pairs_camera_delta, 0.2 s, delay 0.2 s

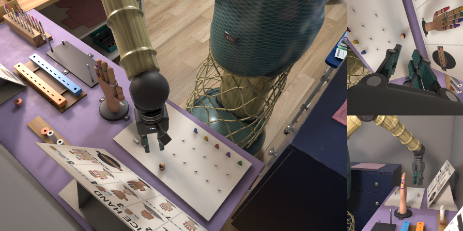R -59 75 771, -2 57 82, -98 16 -14, 30. Camera 1628, 2 -57 -82

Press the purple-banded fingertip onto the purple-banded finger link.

position x=+30 y=+63 z=+23 rotation rx=+0.1 ry=-14.0 rz=-19.9
